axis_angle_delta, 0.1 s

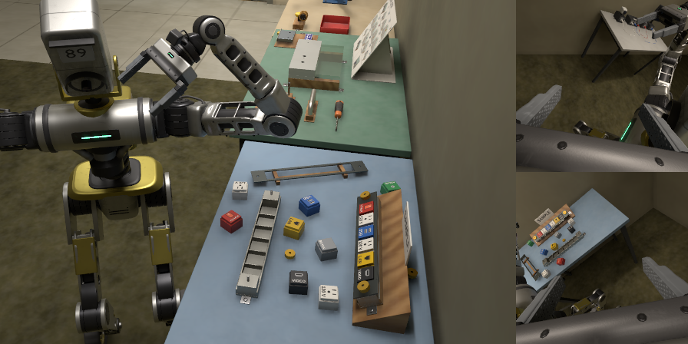R 326 -232 1254, 41 66 -63, 71 -66 -23, 110. L 250 131 1255, 31 -79 -53, -80 -52 30, 110. Base. Camera 1252 195 1747, -80 16 -58, 19 98 1

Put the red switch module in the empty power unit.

right position: 0.0 0.1 0.0; rotation: -0.82 -0.56 -0.05 0.1
left position: -0.1 0.1 0.0; rotation: -0.38 -0.79 0.49 0.1
base: 0.2 0.0 -0.4
